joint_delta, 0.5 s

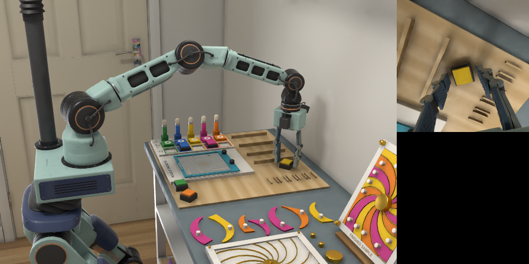R joints -13 65 -30 50 29 71 -53, 701 12 40, 0 0 -100, 66 -75 0, 56. Torso joints 305. Base. Camera -2 -1375 747, 25 90 -37, 96 -27 0

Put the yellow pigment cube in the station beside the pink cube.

R500501501501500498500482
